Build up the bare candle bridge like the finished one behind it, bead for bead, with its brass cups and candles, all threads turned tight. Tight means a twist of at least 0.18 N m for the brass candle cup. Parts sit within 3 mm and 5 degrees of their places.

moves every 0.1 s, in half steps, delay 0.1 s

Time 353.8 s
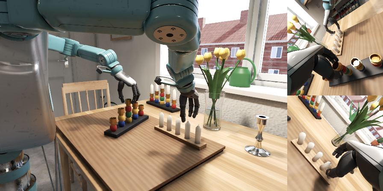C513 R543561423500600500567500574053t515513624i524580625m506580625e512483340 L481556464499600500401499515034t515478624i524428625m506428626e400494510

L503500501500400500500
L503500501500396500500
L503500501502394499500
L502500499502394499500e566526431
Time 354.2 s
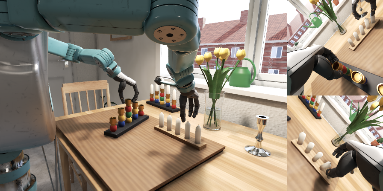C513 R543561424500600500567500574053t515513624i524580625m506580625e512483340 L482555464500600499416499446034t515478624i524428625m506428626e406502504

L500500500501402502500
L500500500501438502500
L499502498501476502500
L498500501
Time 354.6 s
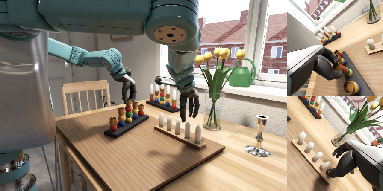C513 R543561423500600500567500574053t515513624i524580625m506580625e512483340 L482555464500600500457500410034t515478624i524428625m506428626e417506491

hold
hold
L500500500500502500500t500495500i500504500m500506499
L500500500500504500500
L500500500500506500500t500495500i500504500m500506499
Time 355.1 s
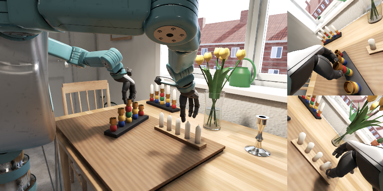C513 R543561424500600500567500574053t515513624i524580625m506580625e512483340 L482555464500600500457500410030t515476624i524430625m506431625e417507491

L500500500500510500500t500499500m500501500
L500500500500518500500t501490498i500504499m500504499
L501502502500530500500t502477492i499510497m499510496
L501502502500558500500e468480543
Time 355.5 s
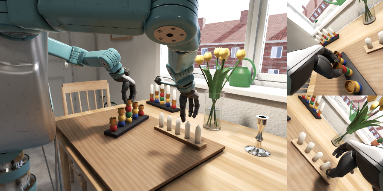C513 R543561423500600500567500574053t515513624i524580625m506580625e512483340 L482555464500600500448500415023t516472624i524434625m506434625e416506492

L501500502500588500500t501482494i499506498m500508496
L501500502500604500500t501480493i499506498m500509496
L501500502500608500500t501478492i499507498m500510496e439466557
L501500502498608501500t501476491i499509497m500511495
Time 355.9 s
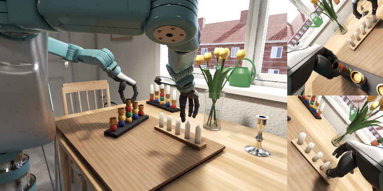C513 R543561424500600500567500574053t515513624i524580625m506580625e512483340 L482556464500600501408500462021t517471624i524436624m506435624e407502503

L501500502498606501500t501474490i498510497m500513495e465454535
L501500502497594499500e485452521
L501500502497582499500t500476491i498509497m500512495
L503500501500574500500t500477492
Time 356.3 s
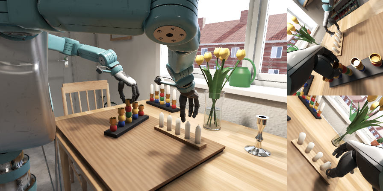C513 R543561424500600500567500574053t515513624i524580625m506580625e512483340 L482556464499600500403499525021t517471624i523436624m506435624e400493510

L503500501500574500500t499479493i499508498m500511496
L503500501500574500500t499480493i499507498m500510496
L503500501500578500500t499482494e528542473
L503500501500588500500t498483495i499506499m500509497
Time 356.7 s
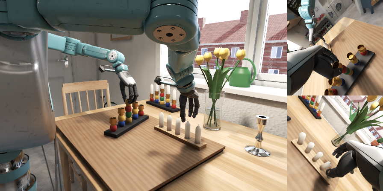C513 R543561423500600500567500574053t515513624i524580625m506580625e512483340 L482556464500600501435499576021t517471624i523435624m506434625e402492509

L503500501498598501500
L504500500498604501500i499507498
L503500498500606500500
L503500498500604500500t497485495
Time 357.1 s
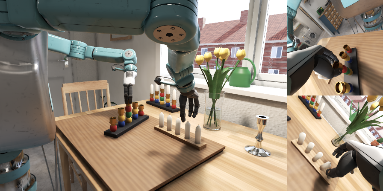C513 R543561424500600500567500574053t515513624i524580625m506580625e512483340 L482556464500600500499500600021t517470624i523434625m506434625e414498498

L503500498501596502500i500506498
L501500497501564502500i499507498
Lt498483494i499508498m500510496
Lt498481494m500510496
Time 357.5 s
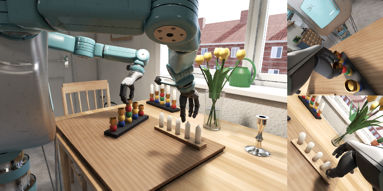C513 R543561423500600500567500574053t515513624i524580625m506580625e512483340 L482556464500600499552501585021t516471624i524435624m506434625e430495478

Lt498479493i499510497m500513495
Lt498485496i499507499m501510497
Lt499492498i500503499m500505498
L501498497500496500500t500499500i499500500m500501500
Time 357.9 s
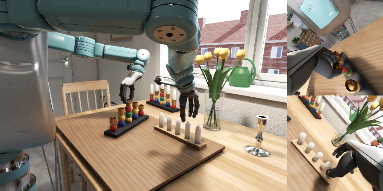C513 R543561424500600500567500574053t515513624i524580625m506580625e512483340 L482556464500600500553500585021t515471624i524435625m506434625e430495477

L502500499500482500500t501500500i500499500m499499500
L502500499502462499500t500501500i500498500m500498500e467504558
L502500499502440499500t500501500i500498500m500497500
L500500500499418498500t500502500i500498500m500497500
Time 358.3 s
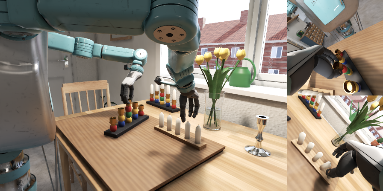C513 R543561423500600500567500574053t515513624i524580625m506580625e512483340 L482555464500600501541499591025t516473624i524433625m506433625e427496483

L498500501497402499500t500503499i499497500m500497500e415512595
L498500501497396499500i500498500
L498500501499400498500t500502500m500498500
L499500498499408498500t500502500i500499500e440484551
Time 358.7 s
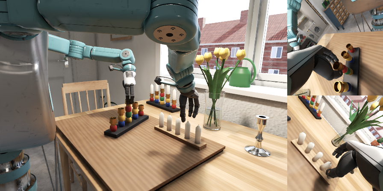C513 R543561424500600500567500574053t515513624i524580625m506580625e512483340 L482556464500600501467499595031t515476623i524430625m506430625e411497501

L500498500499414498500t500502501i500498500
L500500500497418499500e466480525
L499500498497422499500m501499500
L499500498498422501500
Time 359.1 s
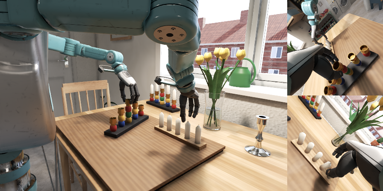C513 R543561423500600500567500574053t515513624i524580625m506580625e512483340 L482556464500600501423499564034t515478624i524429625m506429625e401493510

L500500500498418501500
L503500501500414500500
L503498501501406497500
L503498501501400497500
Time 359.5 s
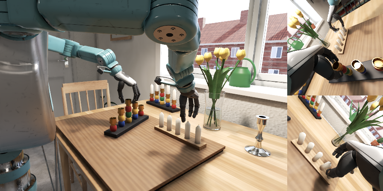C513 R543561424500600500567500574053t515513624i524580625m506580625e512483340 L482556464499600500400499503035t515478624i524428625m507428625e400495510

L503500501499396498500
L503500501500394500500e561530443
L500500500501394502500
L500500500501398502500
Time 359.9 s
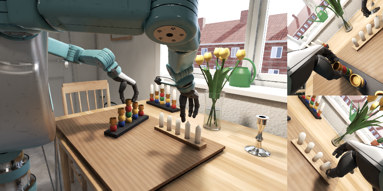C513 R543561424500600500567500574053t515513624i524580625m506580625e512483340 L482555464500600499425500434035t515478624i524428625m507428625e409503501

L499502498501430502500
L499502498501470502500
hold
hold
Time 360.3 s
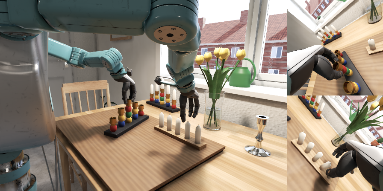C513 R543561423500600500567500574053t515513624i524580625m506580625e512483340 L482555464500600500458500409035t515478624i524428625m507428625e417507491

hold
L500500500t500495500i500503500m500504500
L500500500500504500500t500494500i500504500m500505500
L500500500500508500500m500505500
L500500500500510500500t500496500i500504500m500505500
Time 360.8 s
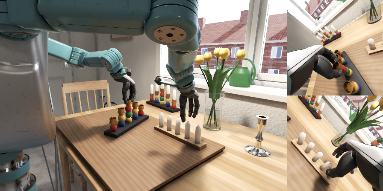C513 R543561424500600500567500574053t515513624i524580625m506580625e512483340 L482555464500600500456500410028t515474625i524431625m507432625e417507491

L499500503500516500500t500501500i500504500e492490514
L499500503500530500500t501488497i499504499m499505498
L500500500500560500500t502478493i499507498m499508496
L500500500500588500500t501477493e450474559
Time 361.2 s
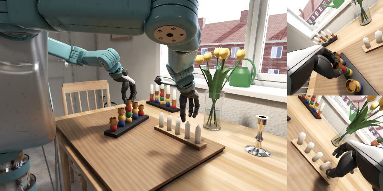C513 R543561423500600500567500574053t515513624i524580625m506580625e512483340 L482555464500600500445500417024t516473625i524435625m507435625e415506494

L501500502500604500500t501477492i499508497m500510496
L501500502500608500500t501476492i499509497m500511496
L501500502500608500500e448464546
L501500502498606501500
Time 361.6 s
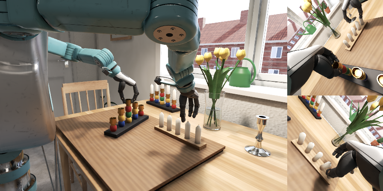C513 R543561424500600500567500574053t515513624i524580625m506580625e512483340 L482556464499600501402499481021t516471624i523436624m506434625e404500506

L501500502497594499500t500478492i499508498e487450520
L501500502497580499500t500480493i499507498m500510496
L503500501500574500500t500482494i499506499m500509497
L503500501500574500500t499483495
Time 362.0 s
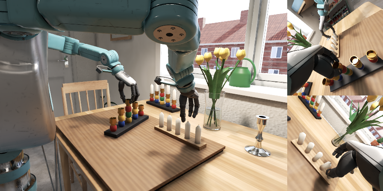C513 R543561424500600500567500574053t515513624i524580625m506580625e512483340 L482556464499600500408499538021t516471624i524435624m506434625e400491511

L503500501500574500500t499484495i499505499m500508497
L504500500500578500500t499486496e528542473
L503500501498588501500t499487497i499504499m500507498
L503500501498598501500t498488497
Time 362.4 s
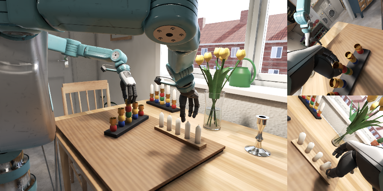C513 R543561424500600500567500574053t515513624i524580625m506580625e512483340 L482556464500600501440499580021t516471624i524435625m506434625e404495507

L502500499500604500500
L503500498500606500500t498489497m500506498
L503500498500604500500t498490497i500504499
L502500499500596500500t497491497
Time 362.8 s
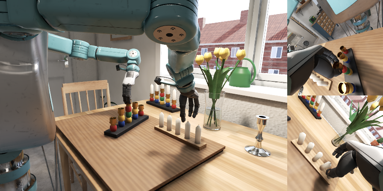C513 R543561424500600500567500574053t515513624i524580625m506580625e512483340 L482556464500600500518500598022t516471624i523434625m506434625e419498494

L501500497501562502500
L501498497501526502500
Lt498488497m500507498
Lt499486496i499505498m500507497
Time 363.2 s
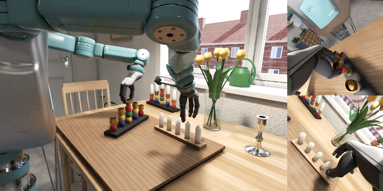C513 R543561424500600500567500574053t515513624i524580625m506580625e512483340 L482556464500600500553500585022t515471624i524435625m507434625e430495478

Lt499489497i499504499
L501500497500498500500t499494499i499502500m500504499
L501498497500494500500t500499500i500500501m500501500
L501500497500484500500t500501500i500499500m500499500
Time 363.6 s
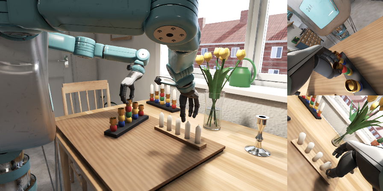C513 R543561424500600500567500574053t515513624i524580625m506580625e512483340 L482556464500600500552500585022t515471624i524435625m507434625e430495478

L502500499500464500500t500501500i500498500m500498500e471502548
L500500500500440500500t500502500i500498500m500497500
L498500501500418500500t500502500i500497500m500496500
L498500501499402498500t500505500i500496500m500496500e415514595
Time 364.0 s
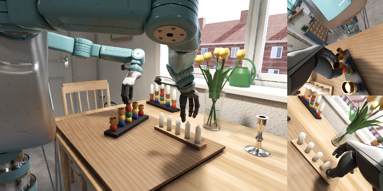C513 R543561423500600500567500574053t515513624i524580625m506580625e512483340 L482555464500600501522499598027t515474625i524432625m507431626e424496487

L500500500497396499500
L500500500497398499500
L500500500499406498500e436484553
L500500500499412498500
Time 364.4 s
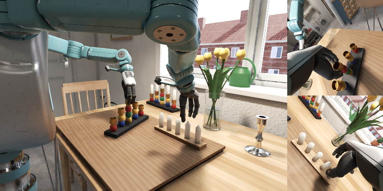C513 R543561424500600500567500574053t515513624i524580625m506580625e512483340 L482556464500600501451499587035t515478625i524429625m507428626e407498504

L499500498497416499500
L499500498498420501500e476490515
L499500498498422501500
L500500500500418500500
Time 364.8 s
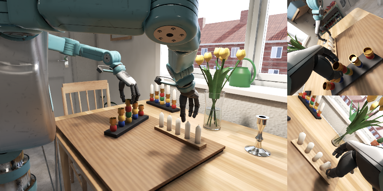C513 R543561424500600500567500574053t515513624i524580625m506580625e512483340 L482556464499600501411499545035t515478625i524428625m507428626e400493510

L501498502499414498500
L503498501499406498500
L503498501501398497500e540532466
L503500501502396499500
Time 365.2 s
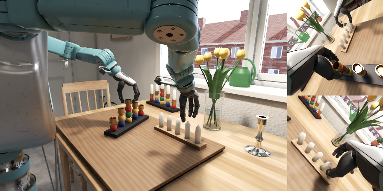C513 R543561424500600500567500574053t515513624i524580625m506580625e512483340 L482556464499600500402499483035t515478625i524428625m507428626e401498508

L503500501500396500500
L502500499500394500500e564528432
L500500500501400502500
L499500498501434502500
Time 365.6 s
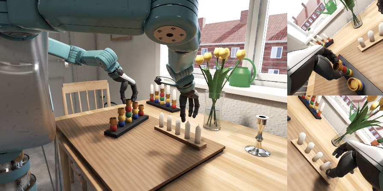C513 R543561424500600500567500574053t515513624i524580625m506580625e512483340 L482555464501600499433500426035t515478625i524428625m507428626e412505497

L499502498501472502500
hold
hold
hold
